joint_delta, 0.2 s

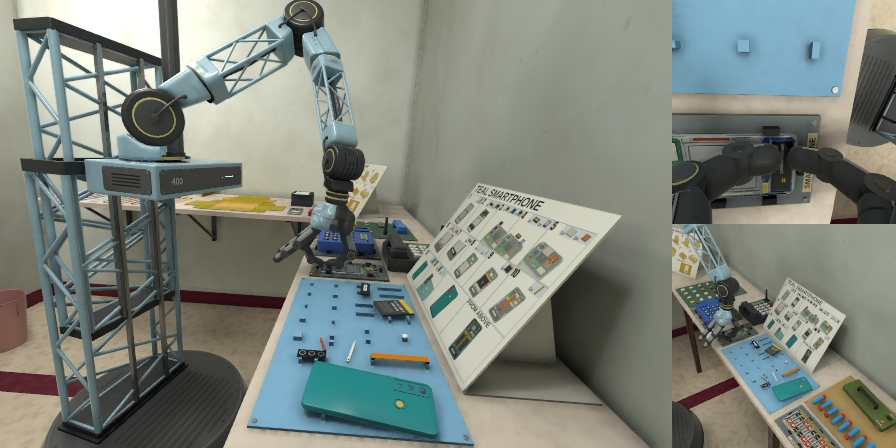R joints -47 50 -45 128 63 37 121, 517 74 15, -11 -3 -99, -97 -23 12, 5, tips 0 -15 157, 30 123 158, 0 13 160, -30 124 158. Torso joints 531. Camera 740 -684 314, -25 94 -22, 96 27 6

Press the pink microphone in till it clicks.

R505506507498506497496501t500499501i500502499m500500500r500502499
